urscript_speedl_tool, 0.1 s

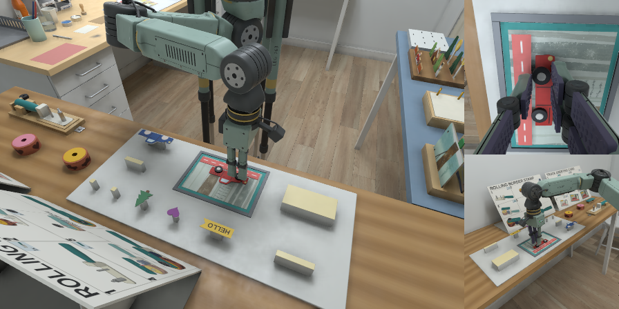R 25 454 428, -1 100 0, -37 -1 -93, 19. Base. Camera 496, 1 69 72, 100 -2 0

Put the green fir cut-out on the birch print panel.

speedl(in_tool([-0.051, 0.037, -0.094, -0.22, -0.11, -0.68]), a=5)
rq_move(161)
set_base([0.000, 0.000, 0.00])
